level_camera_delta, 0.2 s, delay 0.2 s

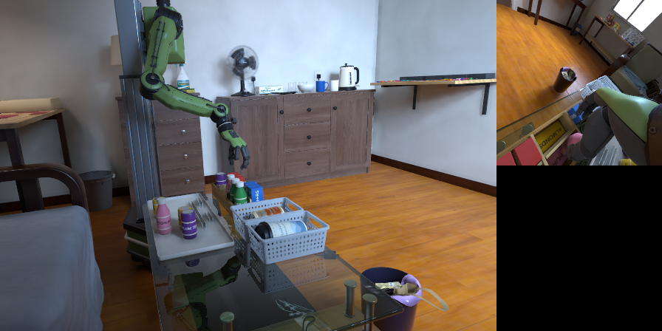R -56 316 1321, -7 100 2, 69 7 -72, 58, tips 15 10 124, 23 83 125, 6 83 126, -10 40 66. Base. Camera 903, -1 24 97, 100 4 0

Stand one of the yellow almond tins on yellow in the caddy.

R499497501495474500501t500500500i500500500m500500500r500500500 B500500500
